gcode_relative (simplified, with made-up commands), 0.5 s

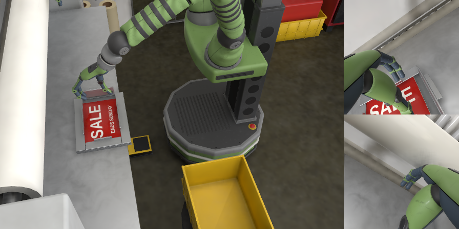R 660 81 1181, 0 0 -100, 100 0 0, 118, tips 15 -28 141, 23 110 144, 6 110 144. L 639 436 1004, 0 0 -100, -100 0 0, 80, tips 15 7 144, 24 -89 144, 6 -88 143. Camera 549 1367 1930, -13 -64 -76, -98 21 -1

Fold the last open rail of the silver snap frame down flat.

T1 G91 G1 X0.0 Y-0.1 Z0.0
T2 G91 G1 X0.2 Y-57.1 Z-5.4 A0.0 B0.0 C0.0 S80.4
